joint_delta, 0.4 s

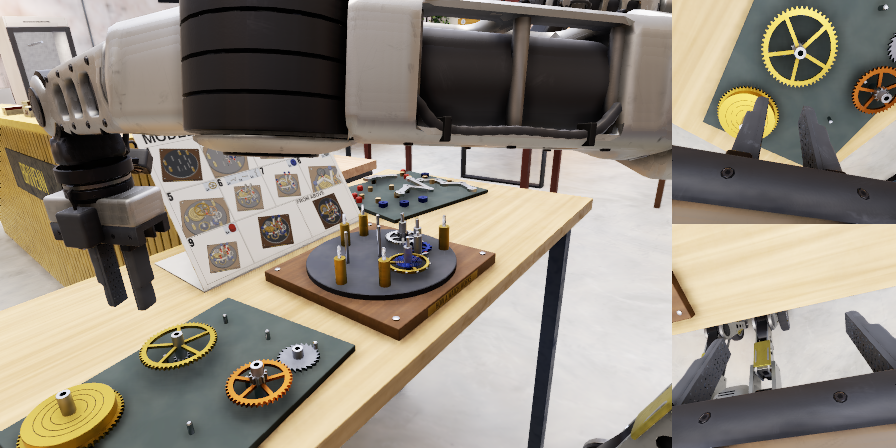R joints 122 69 -105 123 -72 96 -126, 345 -274 211, 0 0 -100, 0 -100 0, 110. L joints 106 58 -114 63 -77 85 -63, 506 471 132, 0 -1 -100, -91 -42 0, 30. Torso joints 425. Base. Camera 33 614 363, 66 -66 -36, -72 -68 -7

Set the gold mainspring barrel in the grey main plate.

R501499501499501502500500 L432450481253555483386500 T499
